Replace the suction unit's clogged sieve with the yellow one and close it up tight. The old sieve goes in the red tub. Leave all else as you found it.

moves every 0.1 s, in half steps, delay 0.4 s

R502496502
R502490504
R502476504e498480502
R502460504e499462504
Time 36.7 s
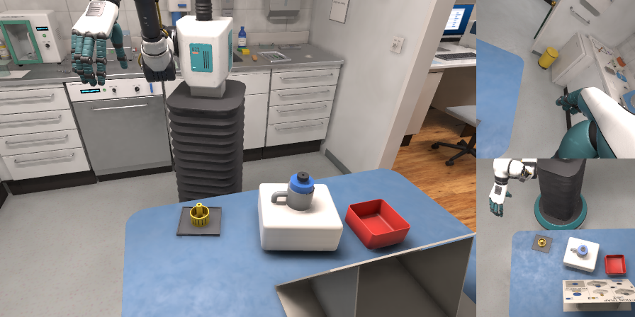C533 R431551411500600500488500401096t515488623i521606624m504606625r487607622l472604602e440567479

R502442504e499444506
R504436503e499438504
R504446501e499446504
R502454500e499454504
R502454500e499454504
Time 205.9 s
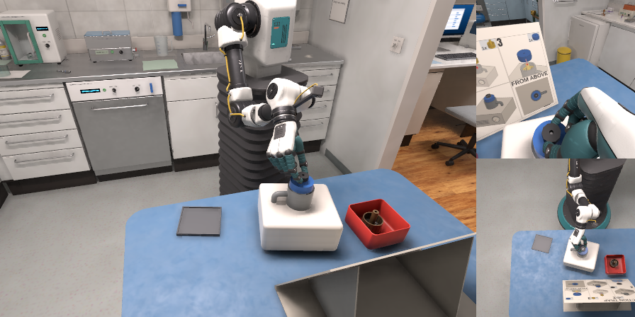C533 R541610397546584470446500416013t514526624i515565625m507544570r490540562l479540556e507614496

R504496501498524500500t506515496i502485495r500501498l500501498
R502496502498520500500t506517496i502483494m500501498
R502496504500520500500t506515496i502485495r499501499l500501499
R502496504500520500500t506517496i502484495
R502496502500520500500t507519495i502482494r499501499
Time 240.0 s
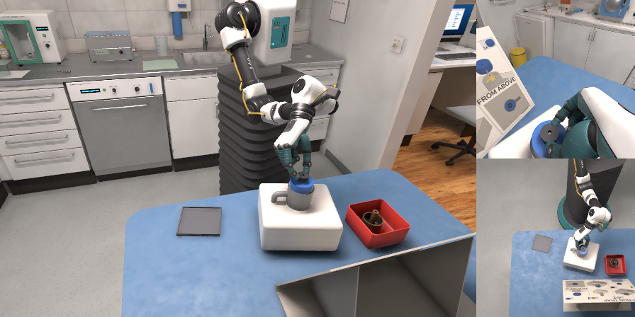C533 R541610399528584453414500449011t510529623i515564625m507544563r491541557l479541552e523610498

Rt510519495i502484495r500501499
R504498498t508513497i502488497
R505498495500498500500t502504499i500496499r500501500
R505500491500488500500t500498500i500501500r500499500
R502502488500456500500t500496500i500503500
R498504488500424500500t502495500i501504500
R497500492498430500500
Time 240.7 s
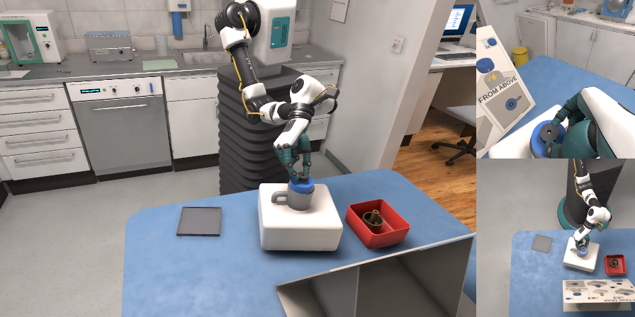C533 R541610399530584454417500445011t512529624i515565625m507545563r490543556l478542551e522611498

R498496500498462500500i500502500
hold
Rt499501500
hold
Rt501500501i500501500m500499505r500499504l500500502
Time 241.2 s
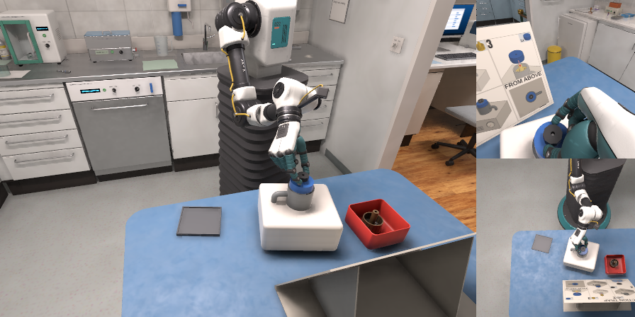C533 R542610397545584469443500418020t512522624i516569625m507545563r490542556l478542551e509613496

Rt504501501i500498500m499499511r500499508l501498508
Rt503504501i499496500r500499509
Rt502505500i500496500
Rt501500500i500495500
Rt501502500i500497500m500500501
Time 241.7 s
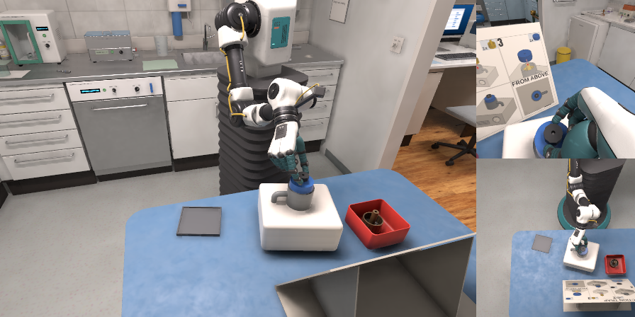C533 R542610397546584471447500415019t512522624i515570625m507544566r490541558l478541553e507614495

Rt501508499i500495499
Rt501514497i501490497m500500497r500500497l500500498
Rt502520495i503484495
Rt502520494i503484494m500500497r500500497l501500497
R501496504500514500500i503484494m500500497r500500497
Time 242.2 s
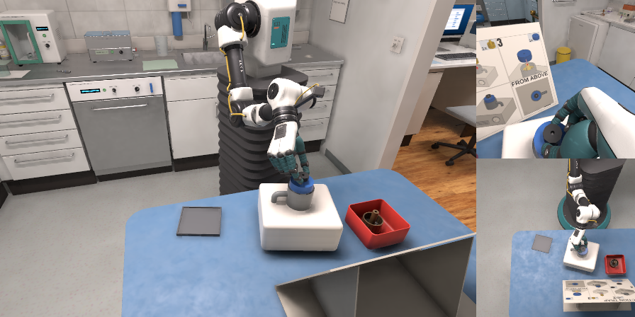C533 R542610397546584471447500415014t515525625i515565625m506543574r490540566l479540559e507614496

R499496508500536500500t503522494i502482494m500500497l501500498
R501496510500550500500m500500497r500500497l500500498
R501496510500556502500m500500497l500500498
R499496508500548502500t505521494m500500497r500501497l500500498
R499496504500492500500
R495496505t506519494m500500497r500501498l500501498
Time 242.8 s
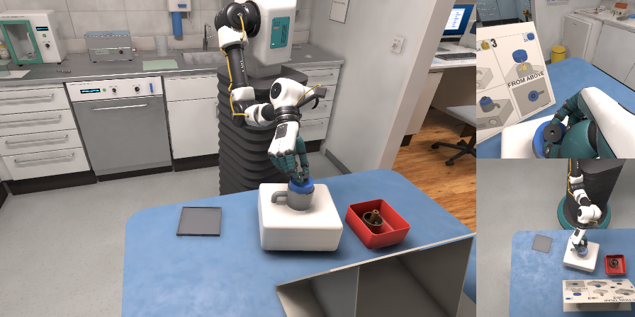C533 R542610397544584467439500421013t514526624i517564625m506543569r490540561l479540556e511613497

Ri502480493m500501498
hold
Ri502481493m500501499r499501499l500501499
Rt502515496i502486496r500501499
R495494509500496500500t501505499i501495499
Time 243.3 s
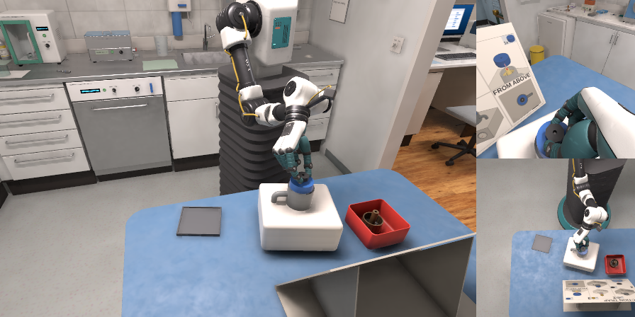C533 R542610397539583461428501430011t515528624i516565625m506544564r490541558l479540552e516613498

R491494511500490500500t500499500i500501500m500499501r500499501l500499501
R491494509500472502500t501496500i500503500r500499501
R493494505500456502500t500495500i500504500
R496494502500462502500t499495500i500505500m500500505r500500503l500500502
Rt499498500i499504499m500500506r500499504l500500503
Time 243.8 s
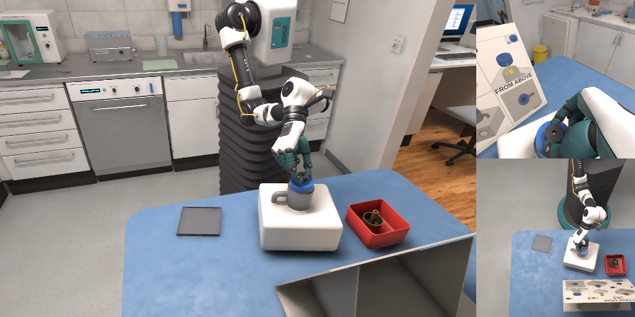C533 R542610397539583461429500429013t515527624i516565626m506545563r490542556l478541551e515613498

Ri499502500m500499507
Rm500500506r500500505l501498503
Rl501498503
Rr500501503l501499503
Rt500506500i500493500m500500501r500500502l500500503
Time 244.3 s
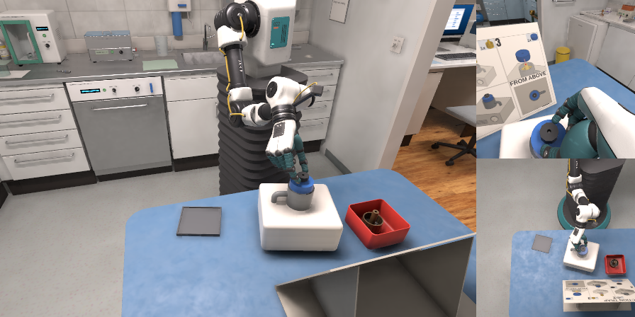C533 R541610398546584471447500415021t515521625i516572626m506544568r490540560l478540554e507614496

hold
Ri500493500
Rt500505500i500497499
Rt500504499i500493498
Rt501511497i502486496m500500498r500500498l501501498
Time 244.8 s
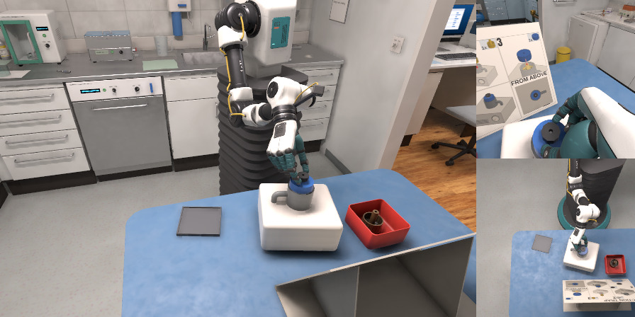C533 R541610398546584471447500415017t515524625i515569626m506543574r490540565l479539559e507614496

Rt502518494i503479493m500500497r500500497
Rt502519494i504478493m500500497l501500497
R501496504500502500500t502519494i504478493m500500497r500500497l501500497
R502496504500520500500m500500497r500500497
R504496503500540500500m500500497l500500498
R507496505498554500500m500500497r500500497l500500498
R507496505498554500500
R506498503498542500500t506519495m500500497r499501497l500501498
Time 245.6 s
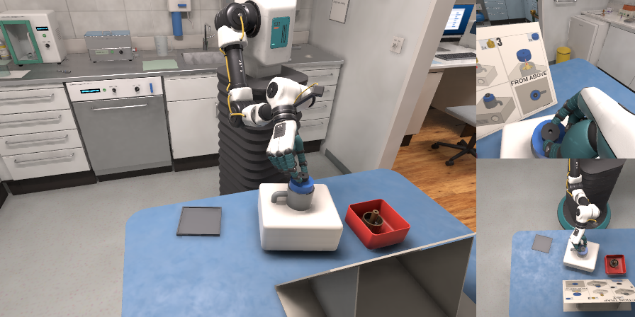C533 R541610398545584471446500416011t515528624i516566626m507543570r491540562l479539556e508614496

R504498501500530500500
R504498499500522500500t510518495m500500497l500501498
R504498499500520500500
R504498499498518500500m500501498r500501499l500501499
R504500499498520500500
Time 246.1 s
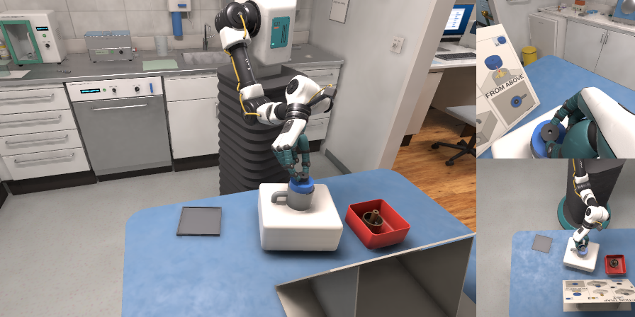C533 R542610398533584456420500440010t510529623i517565626m507543566r491540558l479540553e520612498

R502498500500494500500t512519495i501481493r500502499l500501499
hold
hold
hold
Rt513519494i503482494m500501500
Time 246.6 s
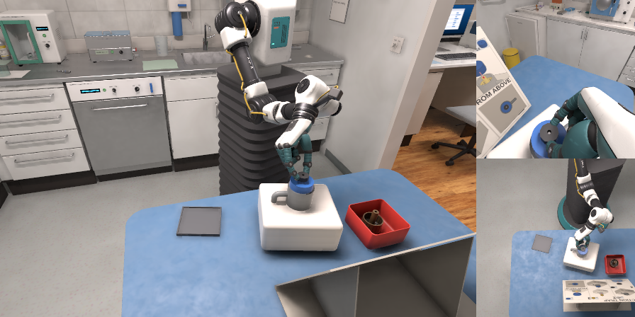C533 R541610399525584451411500455010t510529623i517564626m507544563r490541557l478541551e524610498

R506498497500500500500t507510498i501491498
R507498493500496500500t499500500i500499500m500499500
R505500491500476500500t500498500i500502500m500499500
R501502490500444500500t501496500i500503499
R497504490500418500500t504493500i500506499m500500502r500499502l500499501
R497500494498432500500t505494501i500505500m500499506r500497503l501497503
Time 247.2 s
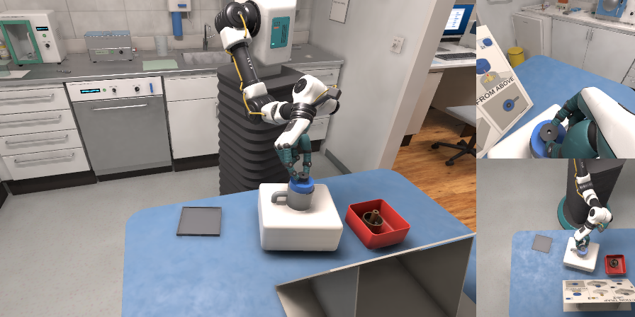C533 R541610399528584454415500448011t510529623i515565626m507545562r490543556l478542551e523610498

Rt505495501m500500507r500498506l500499504
Rt504496501i500501500m500501507l500499503
Rt503497500m499500506r500500503l500501504
R502494504t500501500i500499500r500500502l501499504
Rt499512500i501490500m500500503r500500504l501499504
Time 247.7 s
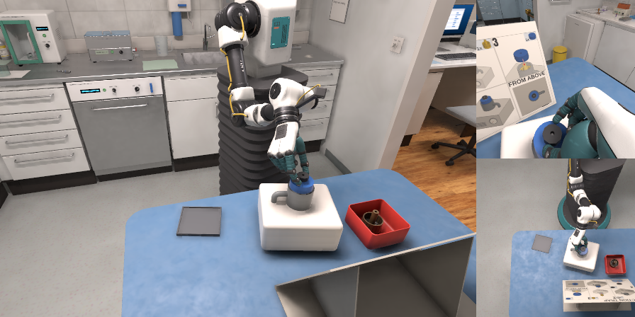C533 R542611397546584471446500416021t513522624i515572625m507543566r490541558l478540553e508613496

Rt499505500i501497500m500500501r500500503
Rt499502500i500498500r500500502
Rt500503499i500497499
Rt500512497i501489497m500500498r500500499l500500499
Rt501519495i502482495m500500497r500500497l501500497
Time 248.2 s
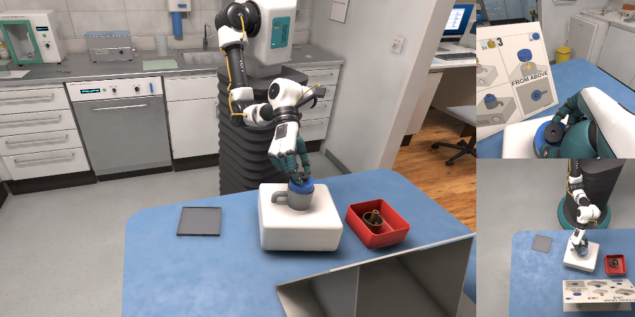C533 R542610397546584471446500416015t516525625i516567625m506543574r490540565l479539559e507614496

Rt501521494i502482494m500500497
Rm500500497r500500497l501501497
R499496504500506500500t502520494m500500497r500500497l501500497
R499496508500526500500m500500497
R502496512500544500500m500500497r500500497l500500498
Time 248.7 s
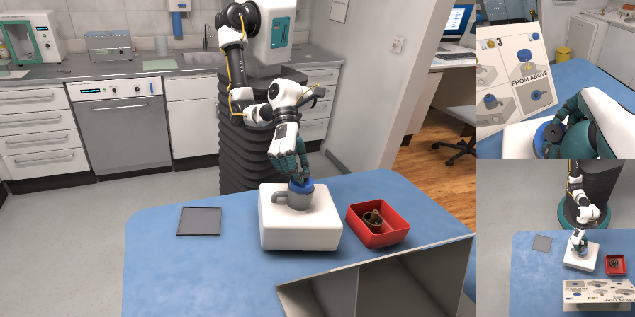C533 R542610397546584471446500416013t515526624i515564625m506543571r490540563l479539557e507614496

R504496512500556500500
R502496512500552502500m500500497r500501497l500501498
R500496512500540502500
R498496512500528502500t505517495m500500497l500501498
R499494506500500500500
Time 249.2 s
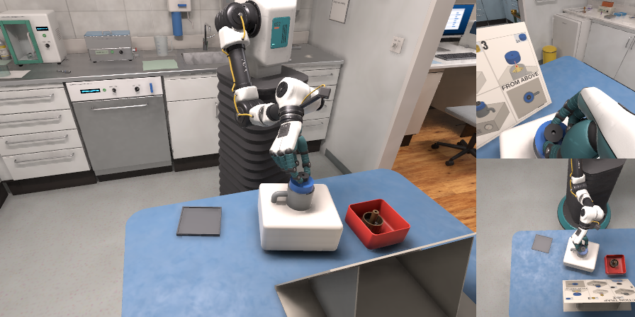C533 R543610397539584461428500430012t513528624i515565625m506544567r490540559l479539554e516613498

Rt506516496m500501499r499501499l500501499
hold
hold
Rt506517495m500501499r500502499l500501500
R501496504500500500500
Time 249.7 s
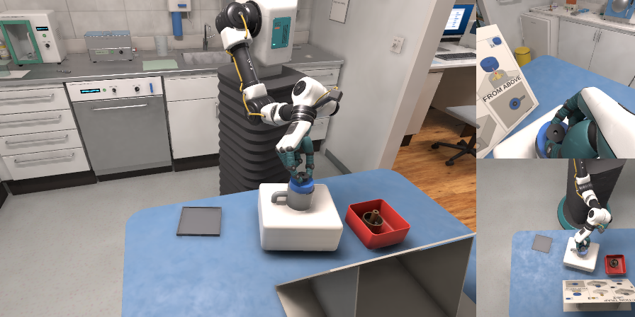C533 R543610397533584456420500440011t513529623i516565625m506544563r490541557l479541551e521611498

hold
hold
hold
hold
R501496504500500500500
hold
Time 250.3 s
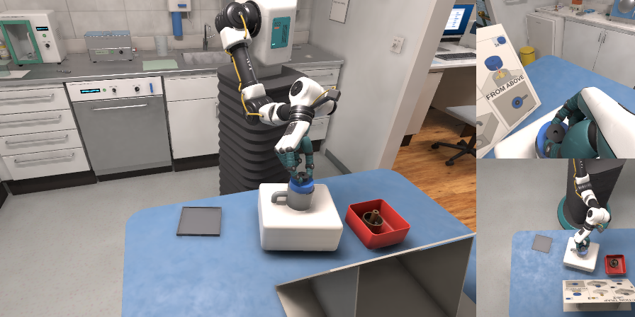C533 R543610397533584456420500440011t514529623i515565625m506545562r490543556l478542551e521611498

R501496504
hold
R501496504500500500500
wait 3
Rt504512497i502486496
R499494506500502500500t502504499i501495499
R497494508500504500500t500499500i500501500
R497494508t500497500i500503500
Rt500495500i499505500
Rt500487500i499513500m500499505r500498504l501498503
Ri500513500m500498507r500499504l500499503
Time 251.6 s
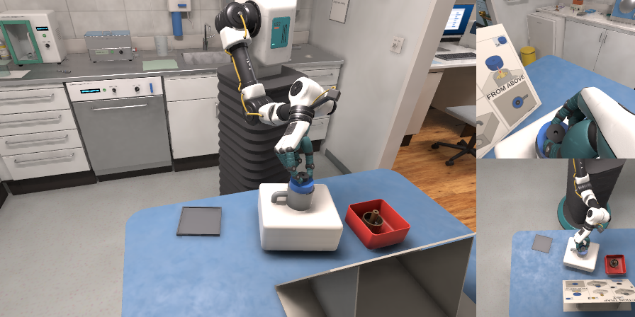C533 R543610397533584456420500440013t514528624i516566625m506545562r490543556l478542551e521611498

Ri500508500m500499508r500498507l501498505
Rt500498501m500500506l500499503
Rt501500501i500499500m500500505r500500504
Rr500500502l500500502
Rr500500502
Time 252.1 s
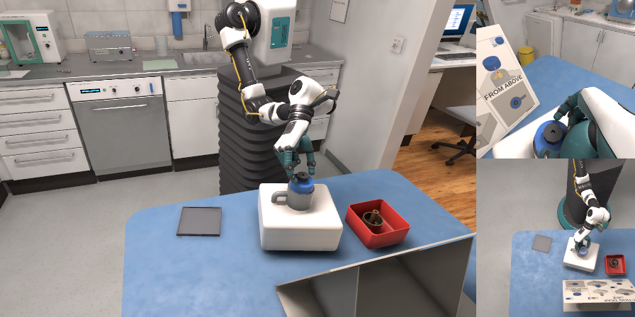C533 R542610397532584456420500441032t514515624i515580625m506543569r490541560l478540554e521611498

R501492504
R501480504r500500501l500500502
R498464502500498500500
R488448500500488500500
R473436497500478500500
R463420495500478500500
